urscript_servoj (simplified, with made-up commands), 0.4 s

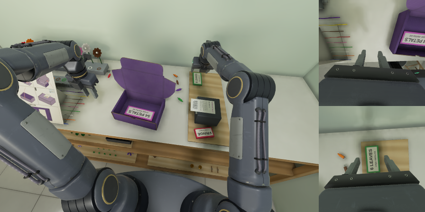R joints -14 64 -7 43 -20 51 13, 755 -102 843, 46 2 -89, 6 -100 0, 74. L joints 13 16 -8 92 -18 66 -20, 428 403 897, 0 0 -100, -9 -100 0, 36. Torso joints 398. Base. Camera 46 14 1403, 59 10 -80, 17 -98 0
right: servoj([-0.2452, 1.1224, -0.1304, 0.7456, -0.3438, 0.8823, 0.2304])
right: rq_move(84)
left: servoj([0.2232, 0.2747, -0.1459, 1.6073, -0.3166, 1.1525, -0.3405])
left: rq_move(171)
set_torso([0.398])
set_base([0.000, 0.000, 0.0000])

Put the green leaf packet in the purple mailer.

right: servoj([-0.2212, 1.1653, -0.1372, 0.8072, -0.3460, 0.7745, 0.2458])
right: rq_move(93)
set_base([0.000, 0.000, -0.0005])
